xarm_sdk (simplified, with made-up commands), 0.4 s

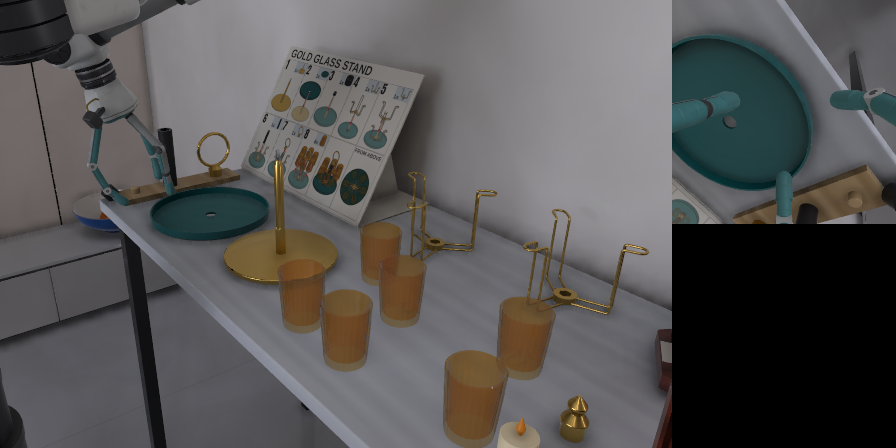R 454 1 75, 22 -19 -96, 18 97 -15, 87, tips 0 -49 200, 44 25 200, -44 25 200. Base. Camera -395 -708 482, 84 34 -41, 38 -92 1
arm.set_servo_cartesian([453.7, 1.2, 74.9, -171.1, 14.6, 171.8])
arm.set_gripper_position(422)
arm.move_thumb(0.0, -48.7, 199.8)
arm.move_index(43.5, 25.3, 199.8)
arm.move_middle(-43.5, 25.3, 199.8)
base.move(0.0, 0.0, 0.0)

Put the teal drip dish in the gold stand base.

arm.set_servo_cartesian([449.0, -0.5, 59.5, -170.9, 15.5, 171.1])
arm.set_gripper_position(243)
arm.move_thumb(0.0, -27.8, 199.8)
arm.move_index(26.6, 15.5, 199.8)
arm.move_middle(-26.6, 15.5, 199.8)
base.move(0.0, 0.1, 0.0)
